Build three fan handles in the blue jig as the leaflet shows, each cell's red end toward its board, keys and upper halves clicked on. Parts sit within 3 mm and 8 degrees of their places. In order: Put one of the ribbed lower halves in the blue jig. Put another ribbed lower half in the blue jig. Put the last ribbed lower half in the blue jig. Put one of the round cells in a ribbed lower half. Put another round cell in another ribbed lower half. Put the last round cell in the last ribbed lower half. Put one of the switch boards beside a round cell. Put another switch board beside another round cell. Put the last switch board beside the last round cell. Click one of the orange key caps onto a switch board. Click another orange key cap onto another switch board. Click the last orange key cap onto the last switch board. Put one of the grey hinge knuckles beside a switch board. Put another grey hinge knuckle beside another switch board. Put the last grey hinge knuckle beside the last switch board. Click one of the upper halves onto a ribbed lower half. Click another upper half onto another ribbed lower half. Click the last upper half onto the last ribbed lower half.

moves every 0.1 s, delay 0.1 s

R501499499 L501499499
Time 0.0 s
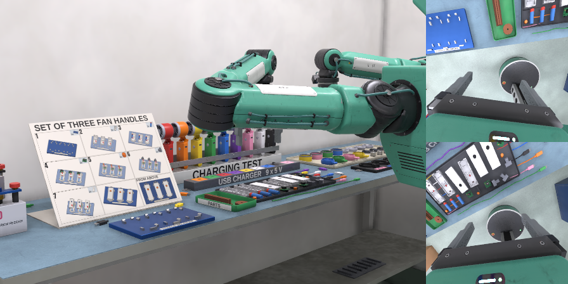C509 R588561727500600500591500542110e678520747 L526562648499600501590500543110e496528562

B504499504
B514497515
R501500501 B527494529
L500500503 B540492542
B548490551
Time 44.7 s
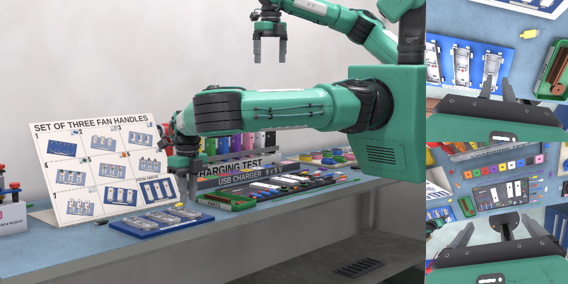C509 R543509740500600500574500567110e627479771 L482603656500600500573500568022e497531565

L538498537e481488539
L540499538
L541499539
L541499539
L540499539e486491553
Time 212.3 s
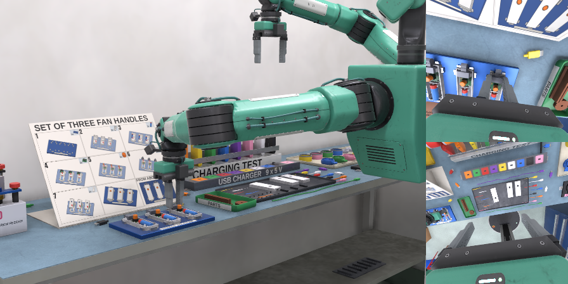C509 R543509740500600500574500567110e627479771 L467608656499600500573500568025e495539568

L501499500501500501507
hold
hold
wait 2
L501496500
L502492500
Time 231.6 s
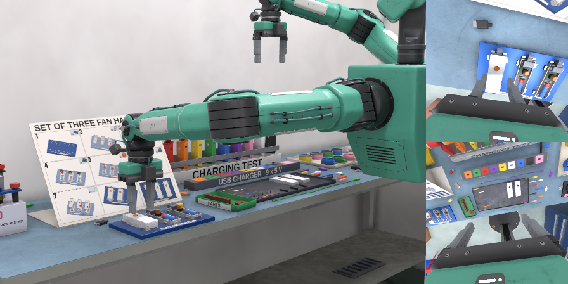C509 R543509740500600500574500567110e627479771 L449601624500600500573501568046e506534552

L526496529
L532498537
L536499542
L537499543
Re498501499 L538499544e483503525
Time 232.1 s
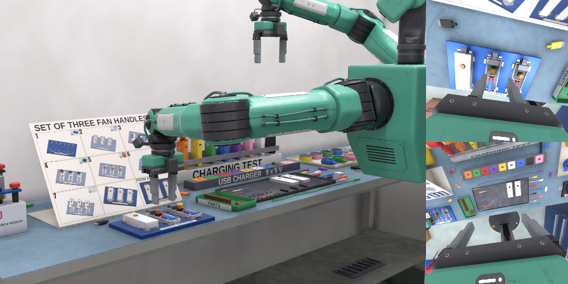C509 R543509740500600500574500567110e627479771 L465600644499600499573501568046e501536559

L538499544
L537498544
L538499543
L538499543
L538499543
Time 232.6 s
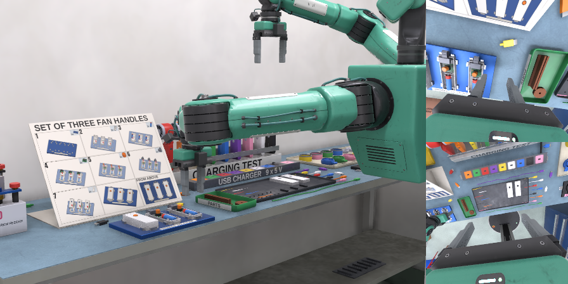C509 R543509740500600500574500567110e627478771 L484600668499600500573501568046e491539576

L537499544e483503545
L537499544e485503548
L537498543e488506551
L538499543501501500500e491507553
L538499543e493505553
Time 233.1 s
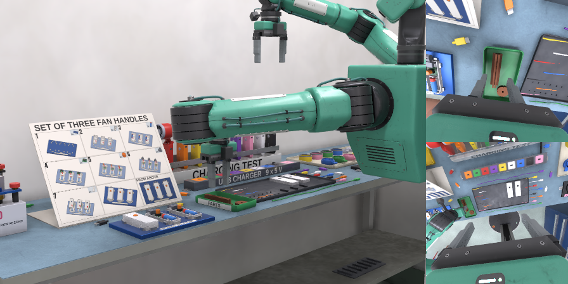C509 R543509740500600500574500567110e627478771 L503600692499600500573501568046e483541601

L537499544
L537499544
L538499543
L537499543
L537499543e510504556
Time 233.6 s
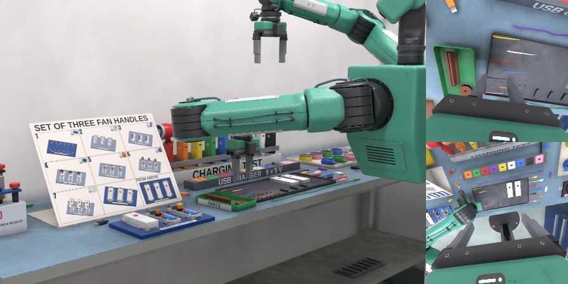C509 R543509740500600500574500567110e627479771 L522600716499600501573500568046e483545631

L538499544e514500558
L538499544
L537499543
L537499543
L537500542
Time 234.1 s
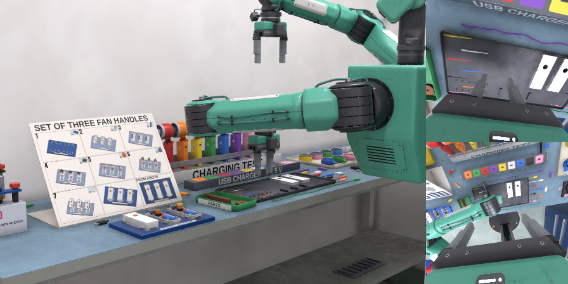C509 R543509740500600500574500567110e627478771 L541600739499600500573500568046e492546661

L535502540
L531505536e527502540
L525509530
L520511523501500501500
L513510514
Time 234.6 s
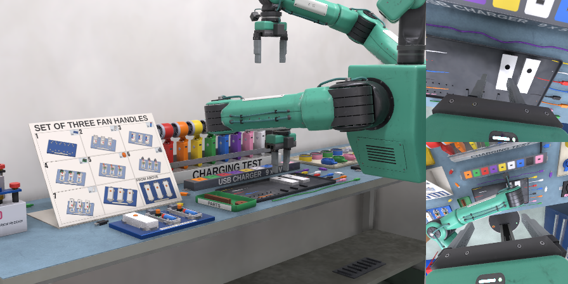C509 R543509740500600500574500567110e627478771 L556604758499600500573500568046e505548680

L508507508
L503504503
L501502500
hold
L501500499
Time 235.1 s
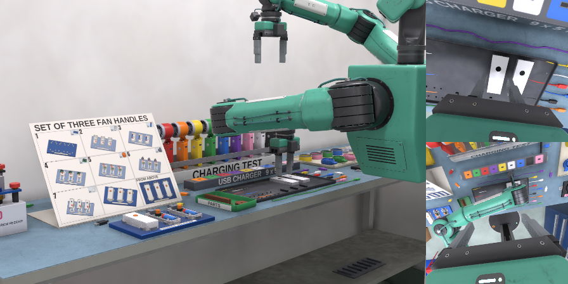C509 R543509740500600500574500567110e627478771 L558607760499600501573500568046e507549682

hold
hold
hold
hold
L500499499
L499499498
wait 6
L501503499
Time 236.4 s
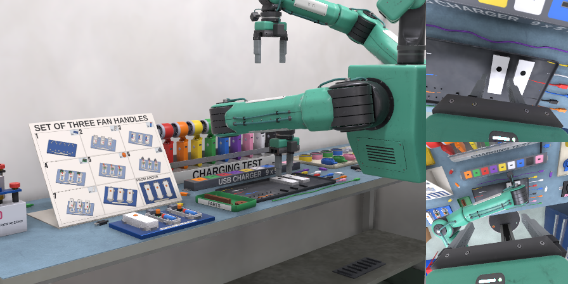C509 R543509740500600500574500567110e627478771 L557607760499600501573500568046e507549682

L502506499
L502508499
L501508500
L501507500
L501505499
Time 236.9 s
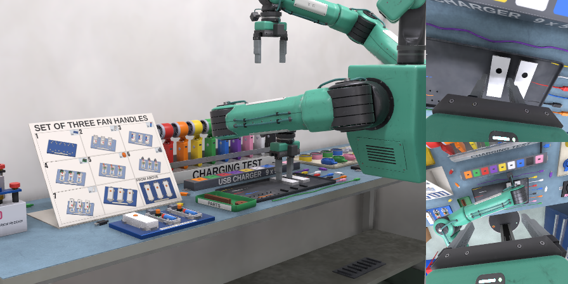C509 R543509740500600500574500567110e627478771 L558611760499600501573500568046e508551682

L501504499
L500503499
hold
hold
hold
L501499499500500500460
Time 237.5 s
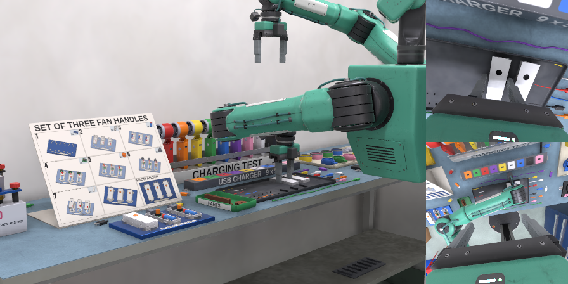C509 R543509740500600500574500567110e627478771 L558613760499600501573500568046e508552682

L501499499500500500460
L501499499500500500463
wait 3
L500495500
L500490500
L500484499
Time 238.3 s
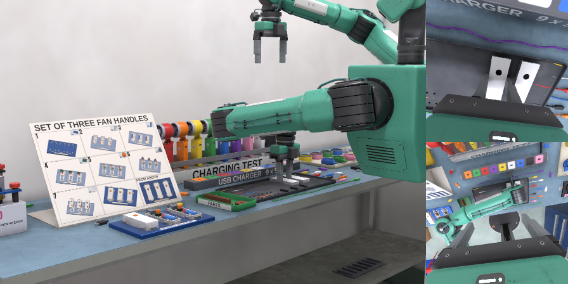C509 R543509740500600500574500567110e627478771 L557611760499600501573500568037e508551682

L500480497
L497478494e494487496
L492478489
L484484479
L477490471
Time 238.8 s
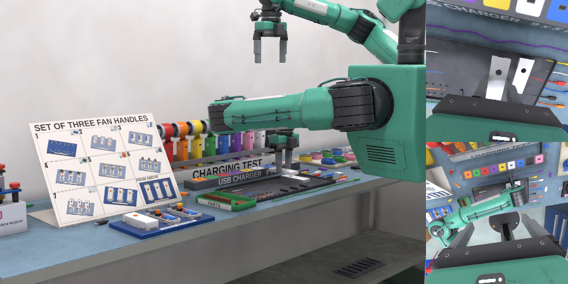C509 R543509740500600500574500567110e627478771 L555601757499600501573500568037e503546678

L471495463
L468497459e474498459
L466499457e474496454
L466499456
L467500456
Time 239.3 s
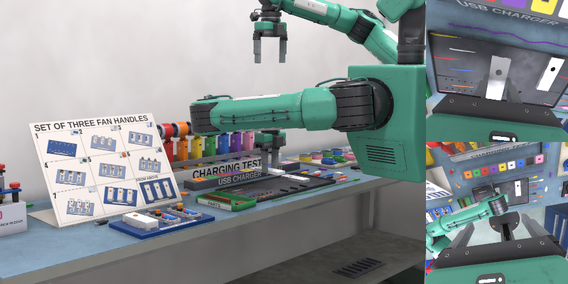C509 R543509740500600500574500567110e627478771 L539600736499600502573500568037e489545654

L467500457
L467499457
L467499457
L467499458e492496448
L467499458499499500500e495495448
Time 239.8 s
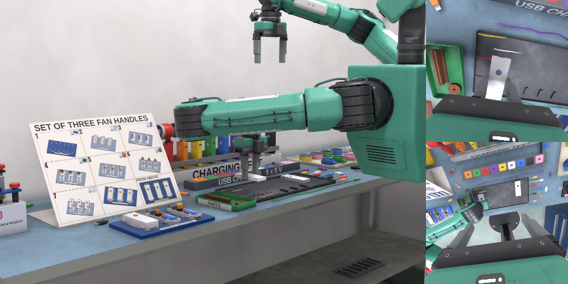C509 R543509740500600500574500567110e627478771 L521600713499600501573500568037e483544625

L467499457e498495447
L467499457e501495446
L467499458e504495447
L467499458500500500500e507493448
L467499458
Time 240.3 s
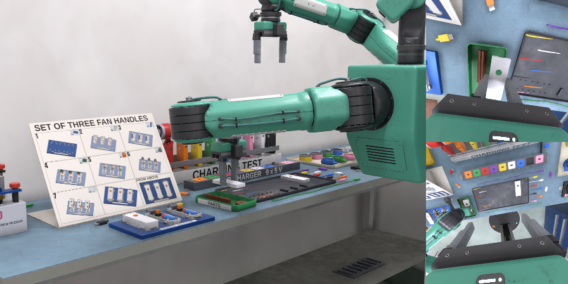C509 R543509740500600500574500567110e627478771 L503600690499600501573500569037e484541596

L467499458
L467499458
L467499457
L467499457
L467499458
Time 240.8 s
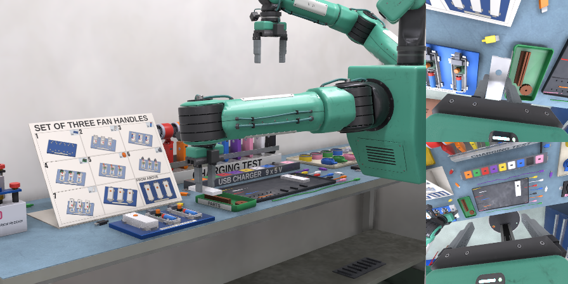C509 R543509740500600500574500567110e627479771 L484600664499600501573500568037e493538571

L467499458
L468499458500500501500
L469499461
L472500464
L478503471
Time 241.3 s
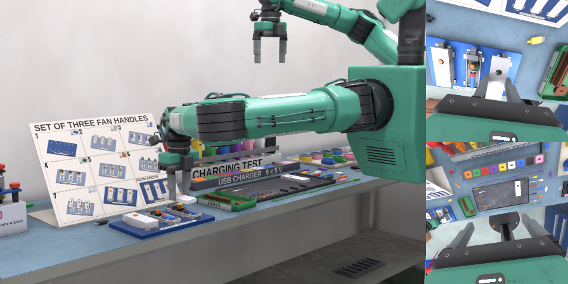C509 R543509740500600500574500567110e627479771 L467600642499600501573500568037e503536556

L483506477
L489507485
L494505491
L498503496
hold
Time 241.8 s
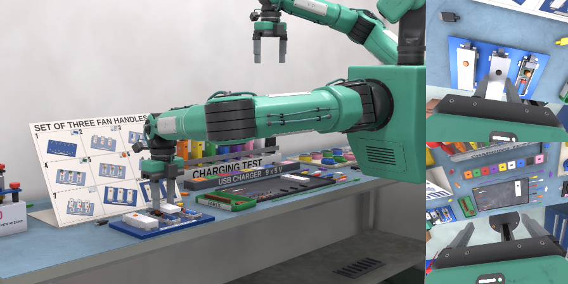C509 R543509740500600500574500567110e627479771 L461603635499600501573501568037e505535553

hold
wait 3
L502498502
hold
hold
L502499500
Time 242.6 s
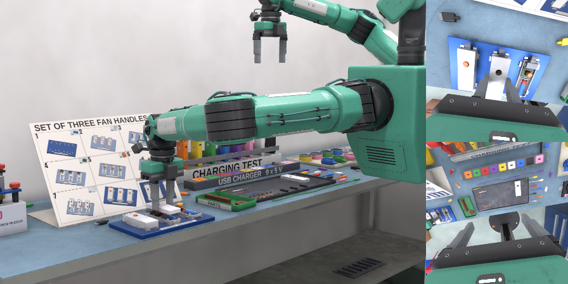C509 R543509740500600500574500567110e627479771 L461604635499600501573501568037e505535553

hold
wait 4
L501501500
L500504501
L500504501
L501503500
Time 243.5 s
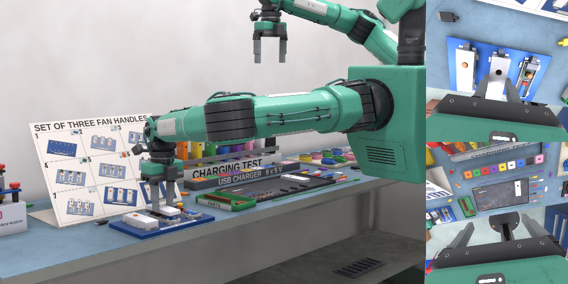C509 R543509740500600500574500567110e627479771 L461605635499600501573501568037e505535554

L501502500
L501501499
L502500499
L502500499
L502500500
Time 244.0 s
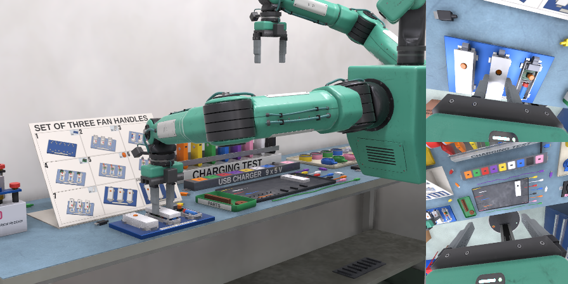C509 R543509740500600500574500567110e627479771 L461607635499600500573501568037e505535554

L502500500
L501500500
L500500499
hold
L501501500
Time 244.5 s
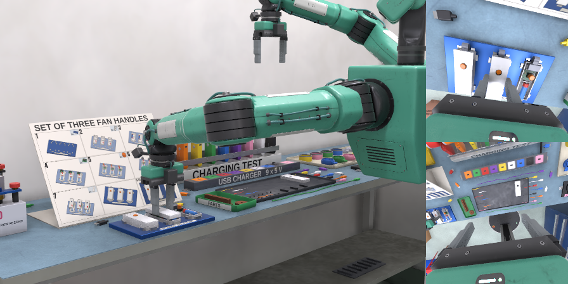C509 R543509740500600500574500567110e627479771 L461607635498600501573501568037e505535554

L502502500
L502502500
hold
hold
L502500499
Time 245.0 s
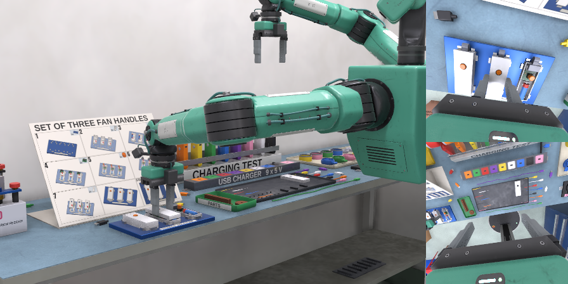C509 R543509740500600500574500567110e627479771 L461607635498600501573501568037e505535554

L501499499
L501497499
L501495500
L501495500
L502495500
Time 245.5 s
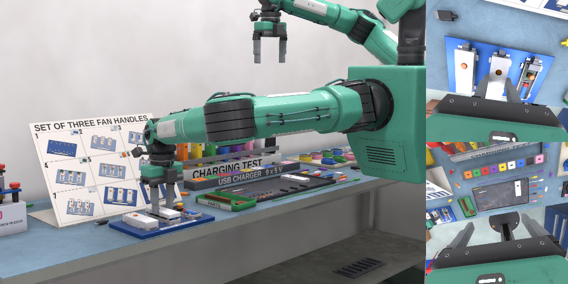C509 R543509740500600500574500567110e627479771 L461606635499600500573501568037e505535554

hold
hold
hold
L500499501
L500500501
hold
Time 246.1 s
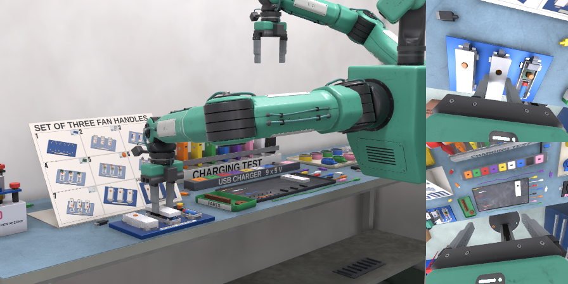C509 R543509740500600500574500567110e627479771 L461605635499600501573501568037e505535554

hold
L501500500
L502501500
L502501499
L502500499
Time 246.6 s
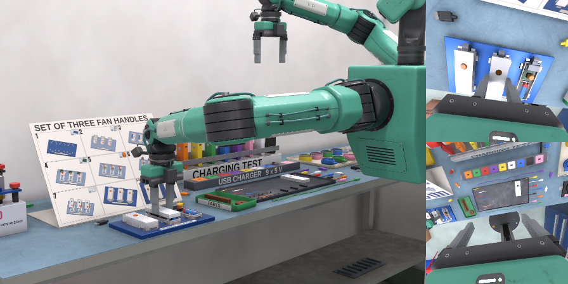C509 R543509740500600500574500567110e627479771 L461607635499600500573501568037e505535554

hold
L502500500
L501500500
L500500499
hold
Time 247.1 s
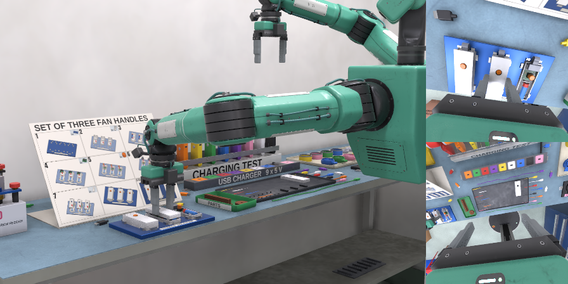C509 R543509740500600500574500567110e627479771 L461607635498600501573501568037e505535554

L501501500
L502501501
L502501500
hold
hold
L501503500
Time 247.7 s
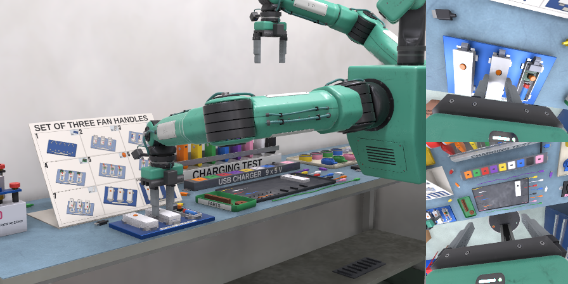C509 R543509740500600500574500567110e627479771 L461608635498600500573501568037e505536554

L501507500
L501510500
L501514500
L501516500
L501518500
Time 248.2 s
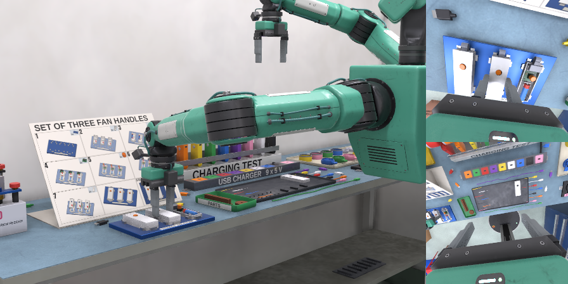C509 R544509740500600500574500567110e626479771 L461608635498600501573501568037e504536554

L501518500500500500500
hold
L501514500
L501509500
L501504500
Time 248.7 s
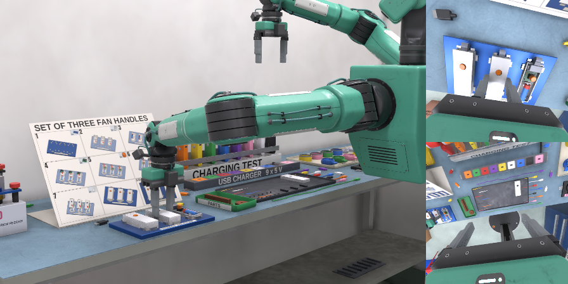C509 R543509740500600500574500567110e626479771 L461608635497600501573502569037e504536554

L501499500
L501498500
hold
hold
hold
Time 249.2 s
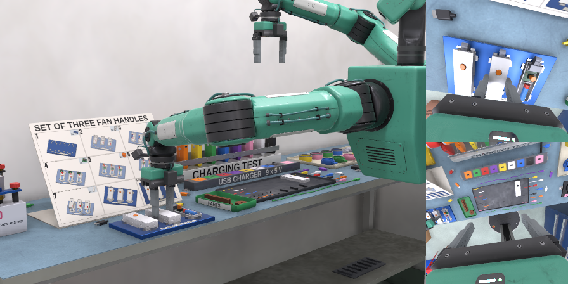C509 R543509740500600500574500567110e627479771 L461608635498600500573501568037e505536554

L501499500500500500510
L501499500501500500509
hold
L502499500
hold
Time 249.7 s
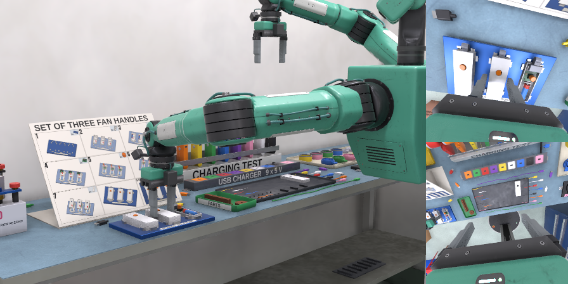C509 R543509740500600500574500567110e627479771 L461608635498600501573501568046e505535554

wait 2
L501496500
L501492500
L501488500
L502486501
L506486505
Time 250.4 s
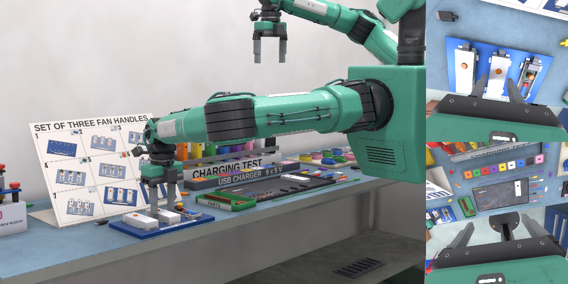C509 R543509740500600500574500567110e627479771 L461605635498600501573501568046e505535553

L511487511
L518492521
L525496529499500500500e486502517
L531498536e483503523
L535499540e481503526
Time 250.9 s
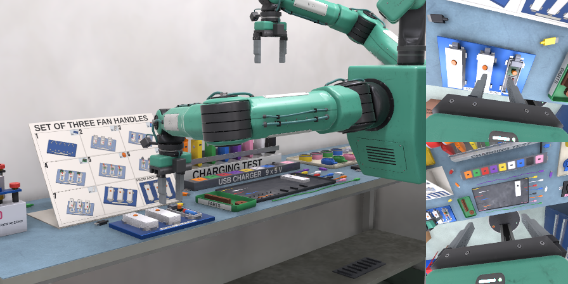C509 R543509740500600500574500567110e627478771 L469600645498600501573501569046e500536559

L537499542
L537498543
L537499542
L537499543
L536499543
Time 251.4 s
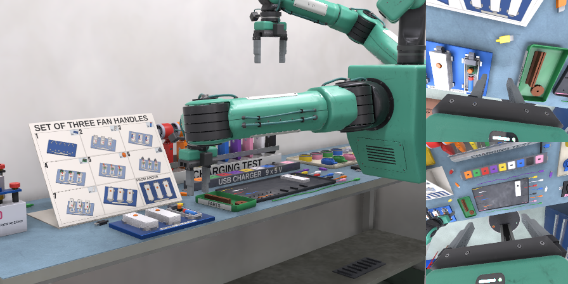C509 R543509740500600500574500567110e627479771 L489601671498600500573501569046e490539578

L537499543e484505548
L537499542e486503550
L537499542
L536499542
L536499543
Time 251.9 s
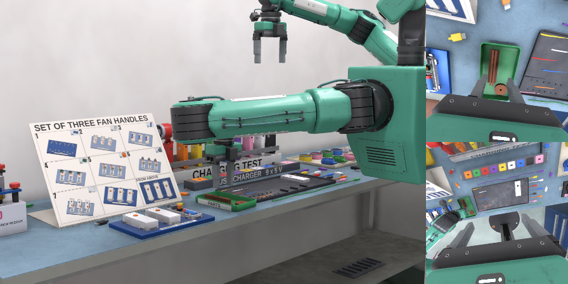C509 R543509740500600500574500567110e627479771 L508601694498600501573501569046e483542605

L537499543
L537499542
L536499542e506504557
L537499543e509502557
L537499543e512501556
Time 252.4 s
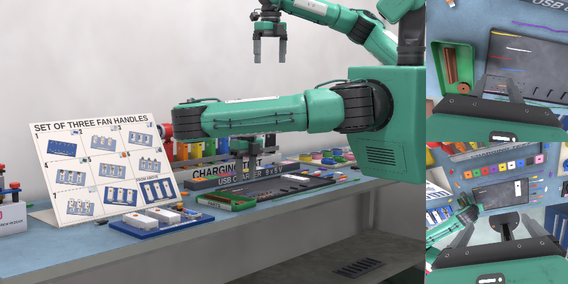C509 R543509740500600500574500567110e627478771 L524600715498600501573501569046e484544635

L536500542500501500500
L536499542
L537499543
L537498543
L536499542e527501548
